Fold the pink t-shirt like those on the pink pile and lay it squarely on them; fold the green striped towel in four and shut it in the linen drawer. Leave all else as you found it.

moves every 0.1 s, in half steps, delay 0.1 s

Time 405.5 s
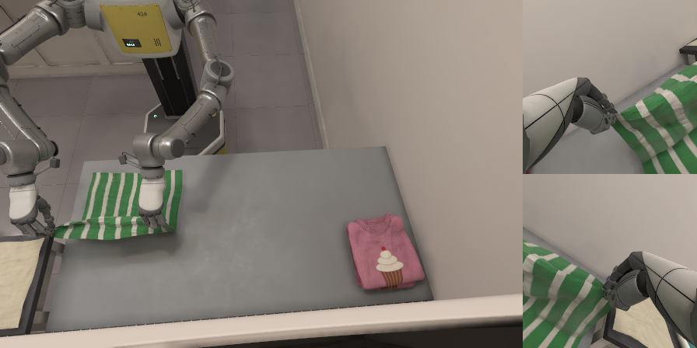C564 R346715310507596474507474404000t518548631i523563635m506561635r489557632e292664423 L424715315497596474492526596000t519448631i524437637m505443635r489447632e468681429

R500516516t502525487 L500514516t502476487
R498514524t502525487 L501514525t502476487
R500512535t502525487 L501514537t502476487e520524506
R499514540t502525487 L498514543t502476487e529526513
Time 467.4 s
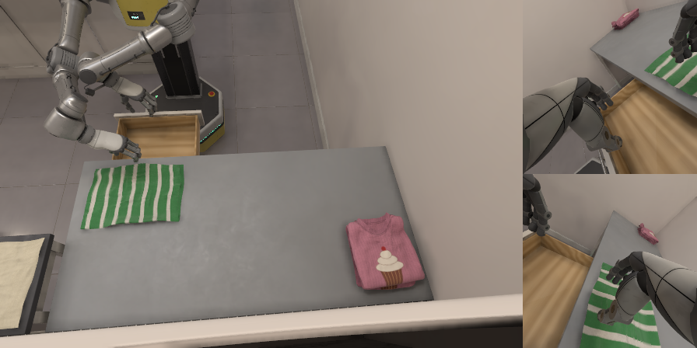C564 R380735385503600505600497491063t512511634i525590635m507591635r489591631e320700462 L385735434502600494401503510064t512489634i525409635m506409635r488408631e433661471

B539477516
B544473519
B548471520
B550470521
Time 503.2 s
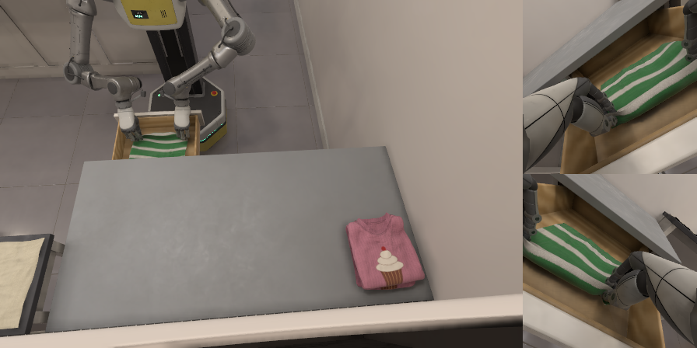C564 R365784439505600498506498400000t518546633i524561637m506561636r488553632e289759512 L415784442495600498493502600000t518453632i524437635m507436636r489443631e484681482

R500500500t502524489i497481492m500491496r500502500 Lt502480491i498517494m499510496r500499500
Rt501509497i499490496m501495498r500505500 L500498500t500495498i499508497m500505498r500496500
R500500500t499494501i501501499m501502500r500507499 Lt498509502i500499500m500500499r500492500
R499498498t499495501i501499498m500499499r500506500 L501498497i500501500m500501500r500495500
Rt499492501i501502499m500502499r500507500 Lt498512502i500496500m500497500r500494500
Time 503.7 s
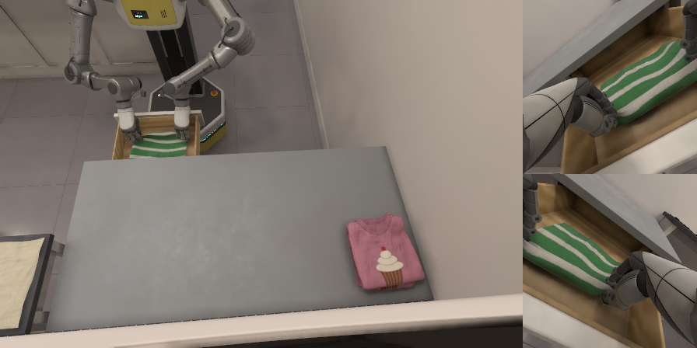C564 R365784439505600498506498400002t517543634i525561636m507562636r488558631e289759511 L415784442495600498493502600004t517457633i525438635m506437635r489437631e484681482

R499496498i500502500m500501500r500503500 L499496498t499506501i500498500m500499500r500499500
R500494500t499494500i500505500m500504500r500505500 Lt499505500i500495500m500496500r500496500
R502494499t500499500i500502500m500502500r500502500 L500494500t500500499i500499500m500499500r500499500
R502494499t500497500i500504500m500504500r500505500 L500496500t500503500i500496500m500496500r500496500
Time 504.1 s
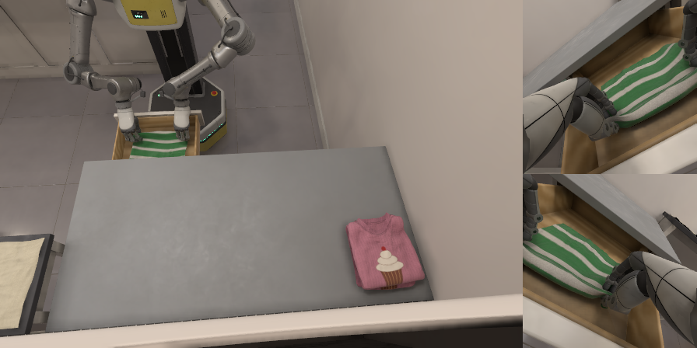C564 R365783438505600498506498400012t516535634i525564635m507564635r488564631e289758511 L415784441495600498493502600016t516466634i525434635m506434635r489433631e484680482

R499494498t500499500i500502500m500502500r500502500 L500494500t500501500i500499500m500499500r500498500
R499494498t499496500i500505500m500505500r500505500 L499496498t499504500i500495500m500495500r500495500
R499494498t500499500i500501500m500501500r500501500 L499494498t500501500i500499500m500498500r500499500
R500494500t499496500i500504500m500504500r500504500 L500494500t499504500i500496500m500496500r500496500e495494496
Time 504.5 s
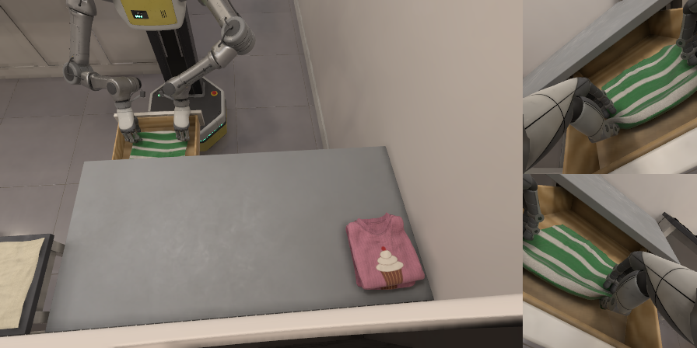C564 R365782438505600498506498400019t516533634i525568635m507568635r488569631e289758510 L415783441495600498493502600022t515468634i525430635m506430635r489429631e484680482

R500494500t500499500i500501500m500501500r500501500 L500492500t500502500i500499500m500499500r500499500e492490495
R500492500t499496500i500505500m500505500r500505500 L500492500t499505500i500495500m500496500r500495500e496494498
R499492498t500499500i500501500m500501500r500501500 L499490498t500501500i500499500m500499500r500499500
R499488498t499496500i500504500m500504500r500504500e498490489 L500488500t499504500i500496500m500496500r500496500
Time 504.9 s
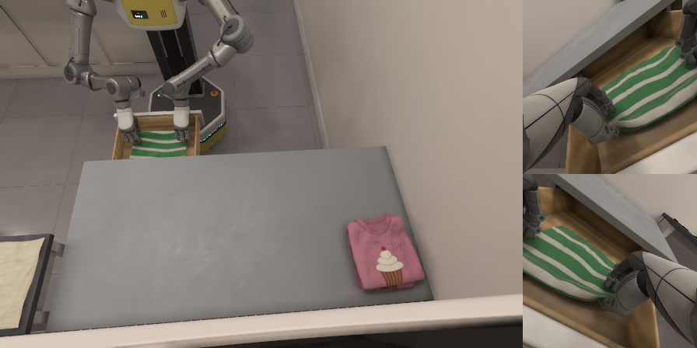C564 R365781437505600498506498400025t515530634i525572635m507572635r488572631e290758510 L415782440495600498493502600029t515472634i525427635m506427635r489426631e484678481

R500482500t500499500i500501500m500501500r500501500 L500482500t500501500i500499500m500499500r500499500
R500476500t499496500i500504500m500504500r500504500 L500476500t499504500i500496500m500495500r500496500
R501472502t500499500i500501500m500501500r500501500 L500472500t500501500i500499500m500499500r500499500
R500466500t499496500i500504500m500504500r500504500 L500466500t499504500i500496500m500496500r500496500
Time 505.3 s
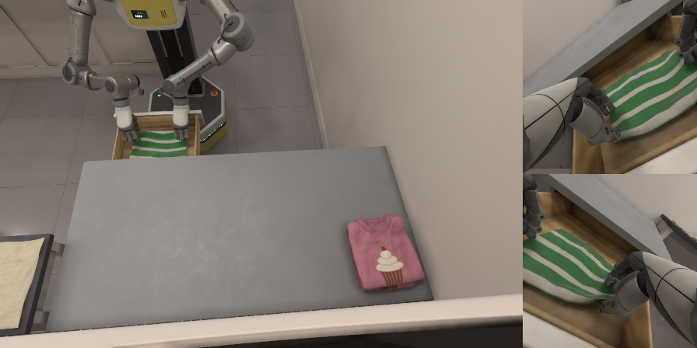C564 R365778437505600498506498400031t515527634i525575635m507575635r488575631e289756508 L415778440495600498494502600035t514475634i525424635m506423635r489423631e484676482

R500464500t499494500i500506500m500506500r500506500 L500462500t499504500i500496500m500497500r500496500
R500462500m500505500 L501460502r500497500
R501462502 L498460501
R501460502 L500458500
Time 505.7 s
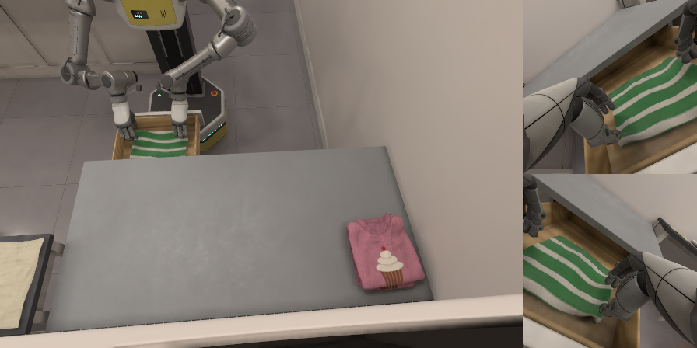C564 R365771436505600498506498400043t514522634i525580635m507580635r488581631e290754505 L415771440495600498494502600043t514479634i525420635m506420635r489419631e485671483

R499458503497500499500 L502456499
R499456503496500500500 L502452499
R499454503496500500500e499484479 L501450502
R501450502495500499500e501482478 L503444501
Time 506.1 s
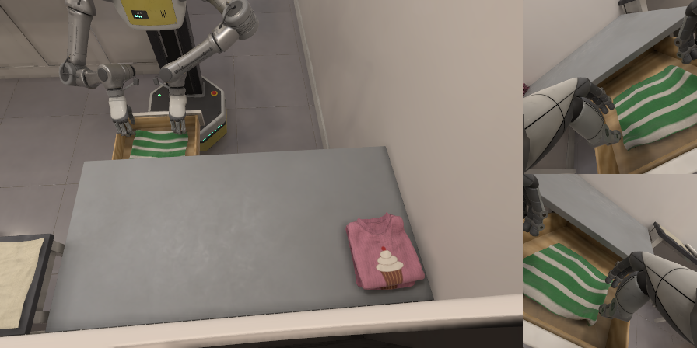C564 R365762436505600496507496400043t514521634i525581635m507580635r488581631e290752503 L415762439495600498494502600043t514479634i525419635m506420635r489419631e487665484

R499450503493500500500e500484481 L503444501
R500448504493500500500e503484482 L502440499
R500448504493500500500 L502442499
R499464503 L502458499
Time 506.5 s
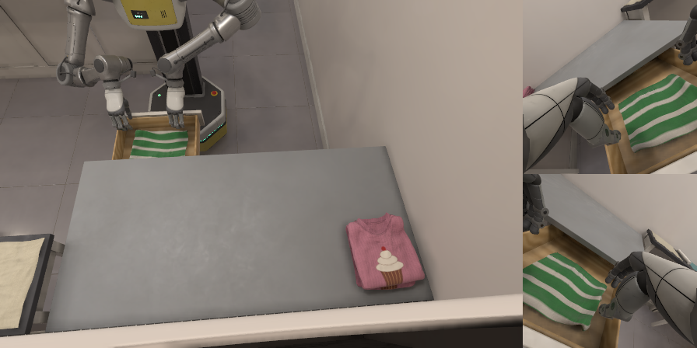C564 R365752437506599491506491401043t514521634i525581635m507580635r488581631e291749499 L416750439495600498493502600043t514479634i525419635m506420635r489419631e489657487

R501484502497500499500
hold
hold
R497500514497500502500t500501500i500498500m500499500r500498500
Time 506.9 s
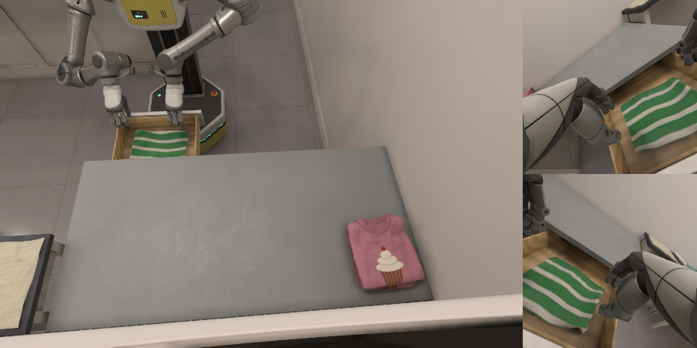C564 R365749437506599490506489401043t514521634i525581635m507580635r488581631e291748497 L416747439495600498494502600043t514479634i525419635m506420635r489419631e490654489

R495502526492500502500t501503500i500499500m500498500
R496504535488500500500i500501500m499500500r500497500
R496506540488500500500t501508499i500498500m500499500r500496500
R495508543487500501500t500501500i500499500m500499500r500499500
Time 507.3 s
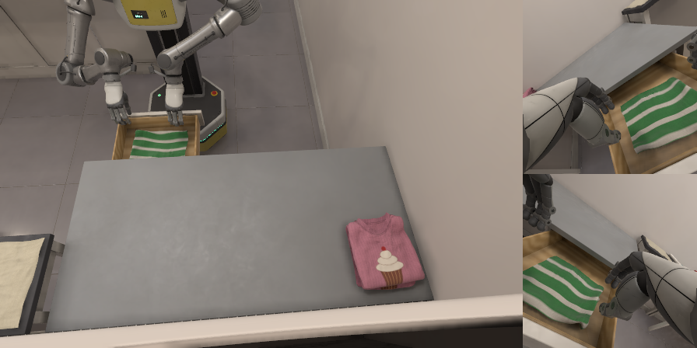C564 R365750441506599484506483402040t514524634i525580635m506579635r488579631e290750500 L416747439495600498494502600043t514479634i525419635m506420635r489419631e490654489

R494510544485500502500t500503500i500496500m500495500r500497500
R493510546482500501500t500502500i500496500m500495500r500496500
R494514548482502501500t501504500m500495500r500495500e478518537 L499498503
R494516548482502501500t501504500i500496500m500495500r500495500
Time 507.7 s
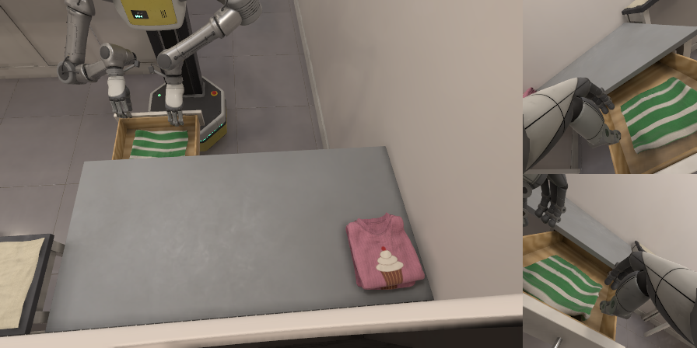C564 R363752450505596473506472404031t515528634i525576635m506574635r488574631e286754507 L416747439495600498494502600043t514479634i525419635m506420635r489419631e490654489

R495518545481500500500i500496500m500495500r500495500
R492522545479500501500t501503500i500496500m500495500r500496500
R492522545479500501500t501503500i500496500m500495500r500496500
R492526545477500500500t501504500i500496500m500496500r500496500
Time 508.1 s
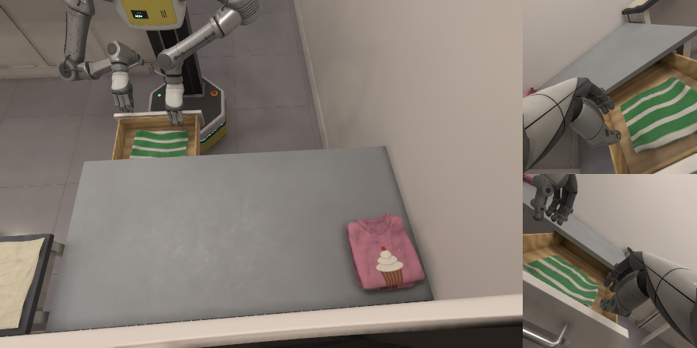C564 R362756458504591459506459409022t515532634i525571635m506568635r488569631e282758516 L416747439495600498494502600043t514479634i525419635m506420635r489419631e490654489

R492528545477502500500t501504500i500496500m500496500r500496500e470514558
R490532541477502500500t501504500i500496500m500496500r500496500e469510556
R493534535478500499500t501504500i500496500m500496500r500496500e471506553
R494536525481500500500t501504500i500496500m500497500e474504546
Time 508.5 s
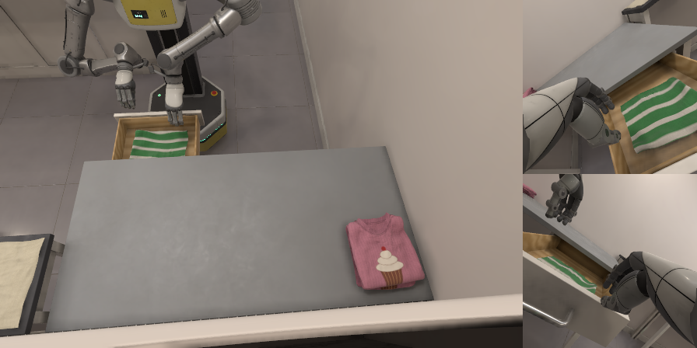C564 R360761466503583444505444417012t516537634i525566635m506563635r488564631e276761528 L416747439495600498494502600043t514479634i525419635m506420635r489419631e490654489

R496536516486500499500t501504500i500496500m500498500r500498500e479500534
R497538511487500498500i500496500e483500527
R498540508490500499500t500504498i499498499m500498499r500496500e486500523
R499542505490500499500t500499500i500499500m500499500r500499500e490500518
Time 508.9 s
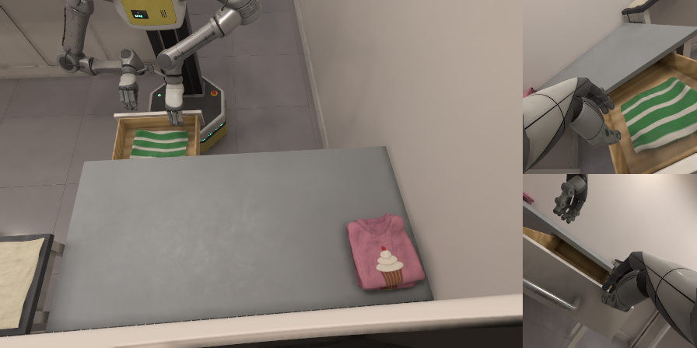C564 R359769469504577436505436424003t517541634i525561635m506561635r488561631e272762536 L416747439495600498494502600043t514479634i525419635m506420635r489419631e490654489

R498540504493500500500t500502501i500497501m500496500r500496500
R499538503493498500500t500501502m500496501r500496500
R499536503495498499500t501503501i500495500m500496500
R499536503t500505498i499495498m500498499
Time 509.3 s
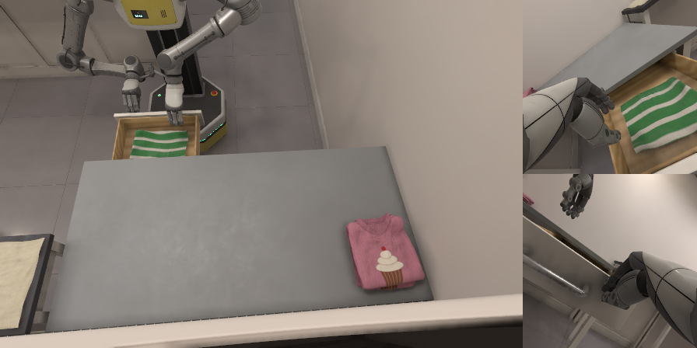C564 R359777469504573432505431427000t517543635i525558636m506556636r488556632e270762540 L416747439495600498494502600043t514479634i525419635m506420635r489419631e490654489

R499530503497500499500t502516494i498490496m500495497
R499516503t503527488i497484493m500492496
Rt502519493i498488496m500494498
Rt502508497i498494498m500498500
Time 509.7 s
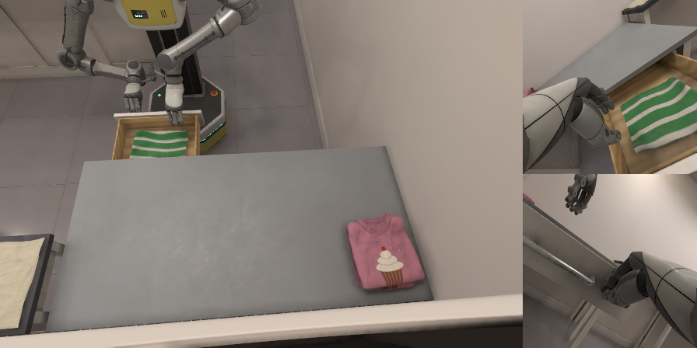C564 R359782469505572430505430429000t518548633i527555635m507553634r488555631e270763542 L416747439495600498494502600043t514479634i525419635m506420635r489419631e490654489

Rt500500499i498499499m499500500
Rt500500499i499498499m499501500
Rt500502499
R500500500m501500500
R501500497m501499500
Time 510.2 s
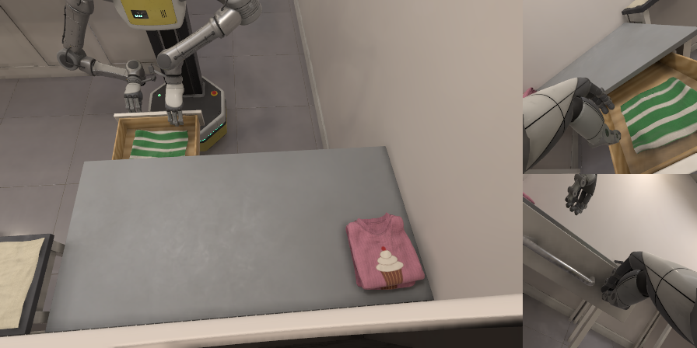C564 R359782469505572430505430428000t518545634i526556635m506554635r488555631e270762542 L416747439495600498494502600043t514479634i525419635m506420635r489419631e490654489

R501498495
R502498492
R501498490e502498485
R500498488e501496483
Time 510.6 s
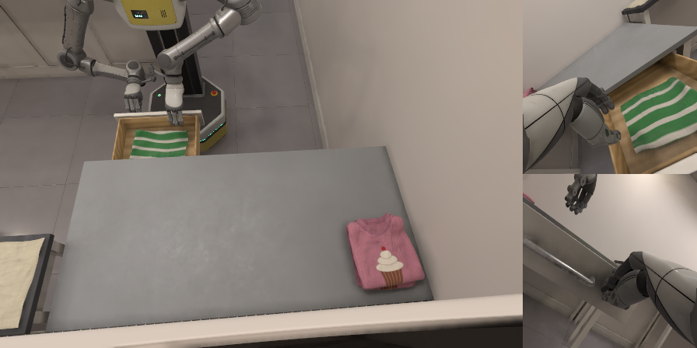C564 R359782468505572430505430428000t518545634i526556635m507554635r488555631e270762542 L416747439495600498494502600043t514479634i525419635m506420635r489419631e490654489

R501498486
R501498483
R500498481t501504499
R501500474
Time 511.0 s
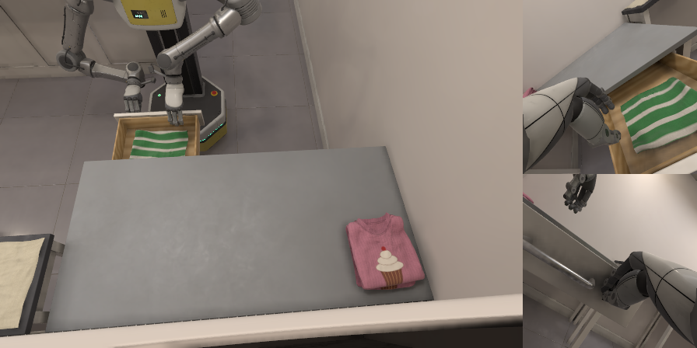C564 R359782466505572430505430429000t517544634i525555635m507550633r488555631e271762539 L416747439495600498494502600043t514479634i525419635m506420635r489419631e490654489

R502502468m500504502
R501502467m500505502
R501502467t501505499i499498500
R500502465e505494474
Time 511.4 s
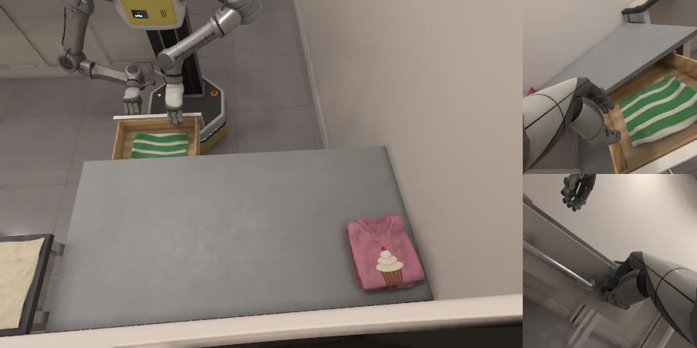C564 R360782461505571430505430429000t517544634i525554635m506549633r488555631e272762537 L416747439495600498494502600043t514479634i525419635m506420635r489419631e489654489

R499500461t501504498m500505502e506492471
R498500459i500499499e506492471
R500500458e508494474
R500502458e508494474
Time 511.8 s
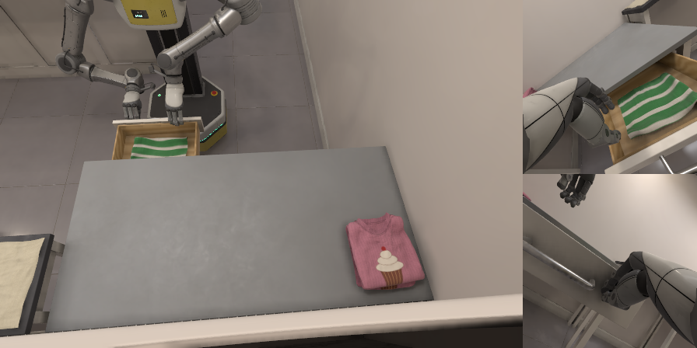C564 R360782455505571430505430429000t517543634i525554635m506549633r488555631e272761532 L416747439495600498493502600043t514479634i525419635m506420635r489419631e490654489

R500502458e508492474
R499500456e507492473
R498500454e507492473
R498500454e508492474
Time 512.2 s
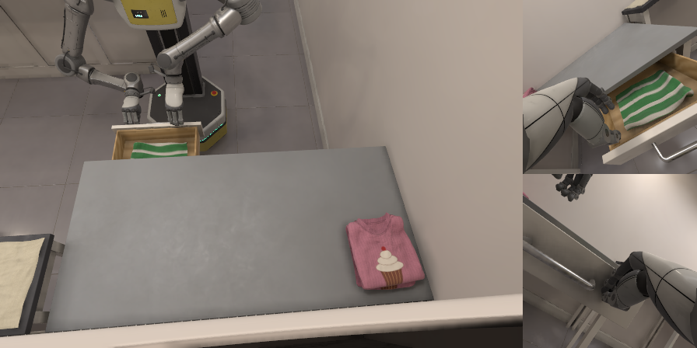C564 R361782447505571430505430429000t517543634i525554635m506549632r488555631e274760528 L416747439495600498494502600043t514479634i525419635m506420635r489419631e489654489

R498500454e509492473
R498500454e509492473
R498500454e511492472
R499500452m500506503e511490472
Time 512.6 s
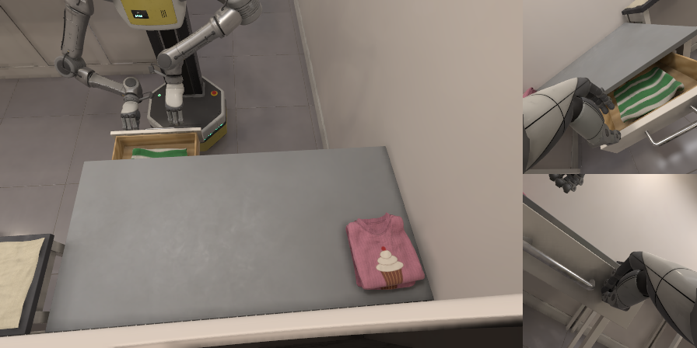C564 R361782440505571430505430429000t517543634i525554635m506549632r488555631e276759523 L416747439495600498493502600043t514479634i525419635m506420635r489419631e490654489

R499500452e511490472
R500500453i499498500e511490472
R498500454
R498500454
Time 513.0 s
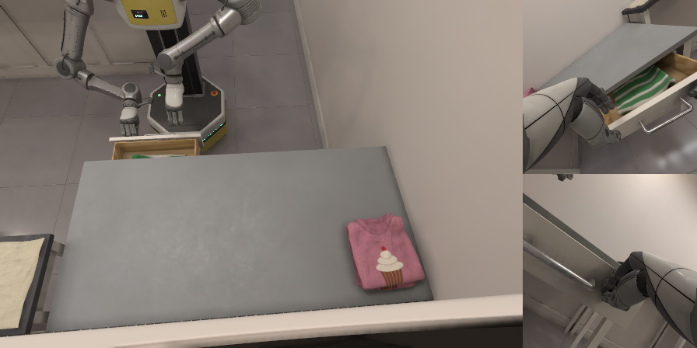C564 R362782431505571430505430429000t517543634i525554635m506549633r488555631e278757519 L416747439495600498494502600043t514479634i525419635m506420635r489419631e490654489

R498500454
R499500456
R498500459
R498500459t501504498e511488472
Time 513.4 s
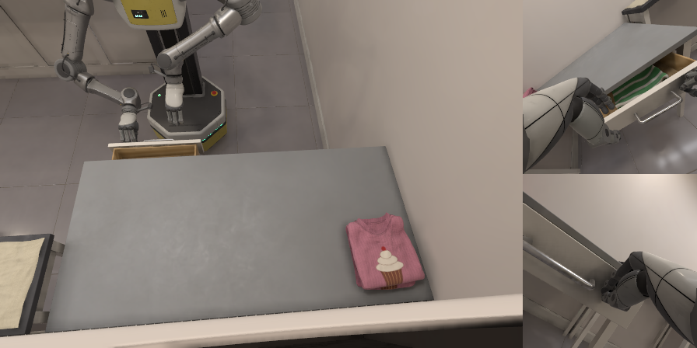C564 R363782424505571430505430429000t517543634i524553635m506549633r488555631e280756515 L416747439495600498494502600043t514479634i525419635m506420635r489419631e489654489

R498500459
R497500460
R498500462m500507503
R497500464
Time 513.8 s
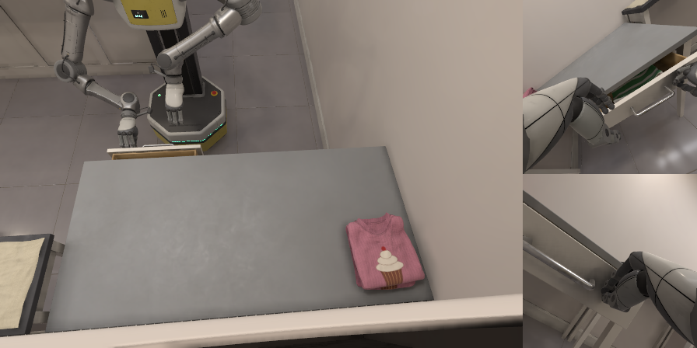C564 R363782417505571430505430429000t517542633i524553635m506549632r488555631e282755511 L416747439495600498494502600043t514479634i525419635m506420635r489419631e490654489

R496500467
R496500467
R497500469
R497500472
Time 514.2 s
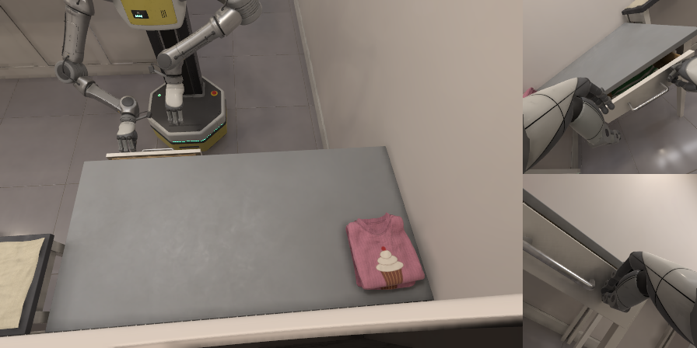C564 R363782411505571430505430429000t517542633i524553635m506548632r488555631e284754508 L416747439495600498493502600043t514479634i525419635m506420635r489419631e490654489

R496500474e507490481
R497500476
R495500477
R496500482
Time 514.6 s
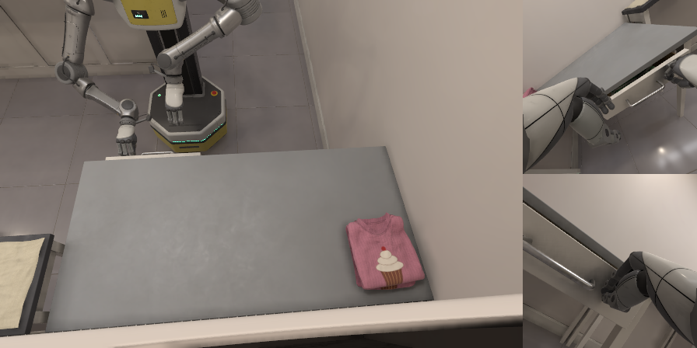C564 R364782407505571430505430429000t517542633i524553635m506548632r488554631e286753505 L416747439495600498493502600043t514479634i525419635m506420635r489419631e490654489

R495500484
R495500484
hold
hold
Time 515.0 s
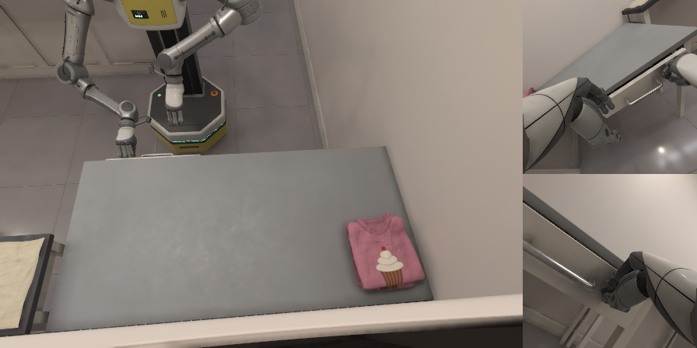C564 R364782405505571430505430429000t517542633i524553635m506548632r488554631e286752504 L416747439495600498494502600043t514479634i525419635m506420635r489419631e490654489

hold
R494500490
R494500487
R496500486
R496498486
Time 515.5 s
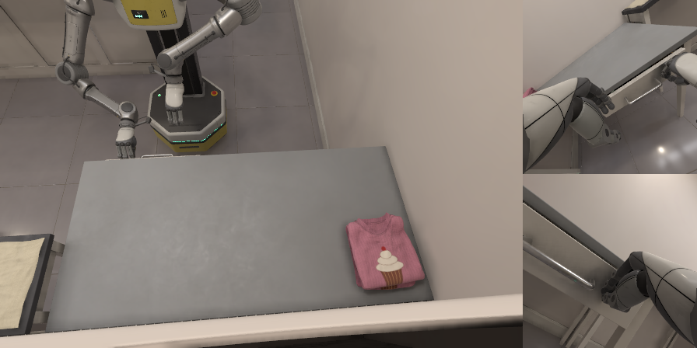C564 R364782404505571430505430429000t517542633i524553635m506548632r488554631e287752504 L416747439495600498493502600043t514479634i525419635m506420635r489419631e490654489

R495498484
R496500482
R496500482
R496500482
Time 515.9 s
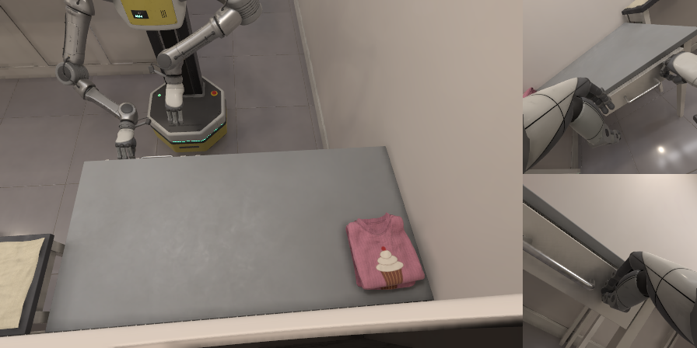C564 R364782402505571430505430429000t517542633i524553635m506548632r488554631e288752503 L416747439495600498494502600043t514479634i525419635m506420635r489419631e490654489

R497498483
R497498483
R495500484
R495500484
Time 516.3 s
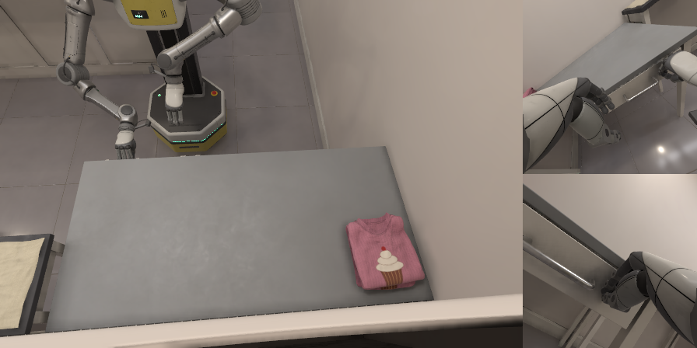C564 R364782399505572430505430429000t517542633i524553635m506548632r488554631e289751502 L416747439495600498494502600043t514479634i525419635m506420635r489419631e490654489

R496498486
R494498487
R494500487
Ri501501500
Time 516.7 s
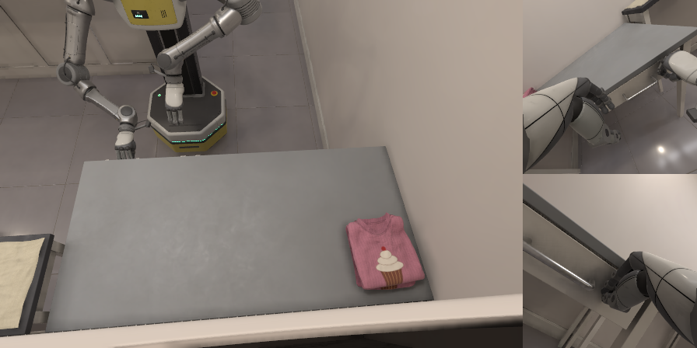C564 R364781398505571430505430429000t517541633i524552635m506547632r488553631e289751502 L416747439495600498494502600043t514479634i525419635m506420635r489419631e490654489

R495500489t501505499m499509504
hold
Ri500501500 Lt500501500i500499500m500498500r500499500
R493500497 Lr500498500
R493500504e493494497 Lr500499500
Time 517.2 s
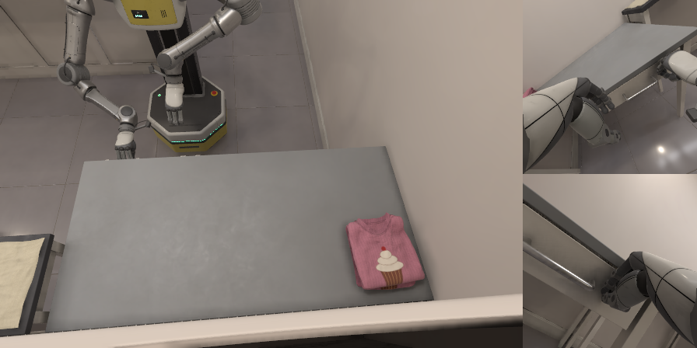C564 R364781398505571430505430429000t517542634i525552634m505547631r488553631e290751502 L416747439495600498494502600044t514480634i525419635m507419635r489419631e490654489

R494500513t500502499i500502501m500510504r500503501 Lt500502500i500498500m500498500r500498500
R495498519t500497500i500504501m500511504r500504500 Lm500499500
R498498524t499493500i500509501m500512502r500507500 Lt500503500i500497500m500498500r500497500
R498496527t499495501i500505500m500506501r500505500 Lt500501500i500499500m500499500r500499500
